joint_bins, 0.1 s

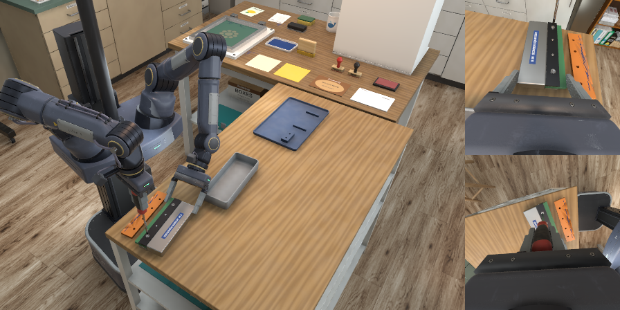R joints 19 35 39 75 -40 84 -69, 534 -237 184, 0 1 -100, -100 -2 0, 29. L joints -11 53 2 104 91 26 32, 503 -81 24, 26 -78 -58, -95 -32 0, 96. Torso joints 508. Camera 1221 -571 996, -53 53 -66, 71 71 1

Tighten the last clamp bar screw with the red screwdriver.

132 129 135 129 124 129 87 1 128 128 128 128 128 128 128 202 128
